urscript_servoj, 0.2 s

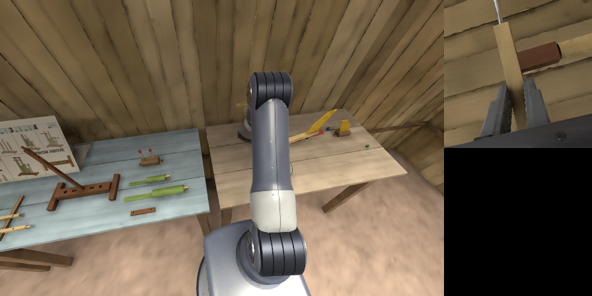R joints 9 59 90 31 -62 75, 680 -203 255, 81 -59 -1, 0 0 -100, 17. Torso joints 550. Base. Head -12 52. Camera 16 138 809, 61 -13 -78, -20 -98 0
servoj([0.1631, 1.0246, 1.5702, 0.5335, -1.0835, 1.3027])
rq_move(216)
set_torso([0.550])
set_base([0.000, 0.000, 0.0000])
set_head([-0.2044, 0.9008])

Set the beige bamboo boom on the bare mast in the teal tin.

servoj([0.1630, 1.0310, 1.5686, 0.5312, -1.0860, 1.3085])
rq_move(255)
